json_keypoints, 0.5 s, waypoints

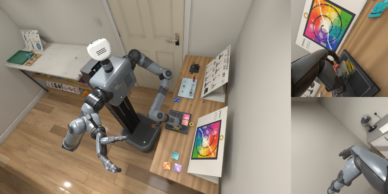R 461 -399 563, 96 28 -3, 28 -96 -7, 96, tips 17 -13 122, 29 106 123, 6 107 125, -18 107 121. L 512 15 44, 3 40 -91, -99 -8 -7, 25, tips 17 -18 108, 27 -75 109, 6 -45 64, -14 -43 57. Base. Camera 709 -417 1120, -42 42 -81, 85 49 -19
{"right": {"points": [345.5, -432.8, 566.7, 444.7, -343.8, 567.3, 476.8, -455.0, 559.5], "thumb": [16.8, -12.7, 121.9], "index": [29.1, 106.0, 123.5], "middle": [5.6, 107.0, 124.6], "ring": [-18.0, 106.8, 121.1]}, "left": {"points": [508.3, -33.8, 154.0, 489.4, 12.8, 42.8, 534.4, 16.3, 45.8], "thumb": [16.5, -18.1, 107.8], "index": [26.5, -74.9, 109.1], "middle": [5.6, -44.9, 63.8], "ring": [-13.5, -42.7, 56.5]}, "base": [0.0, 0.0, 0.000]}

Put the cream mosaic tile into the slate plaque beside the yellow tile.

{"right": {"points": [345.6, -433.0, 566.9, 444.8, -344.0, 567.5, 476.8, -455.2, 559.7]}, "left": {"points": [519.6, 13.4, 142.8, 497.6, 57.3, 32.4, 526.0, 66.0, 34.1], "thumb": [17.6, -25.5, 105.9], "index": [25.5, -66.7, 106.1], "middle": [5.6, -44.9, 63.7], "ring": [-13.5, -42.8, 56.7]}}
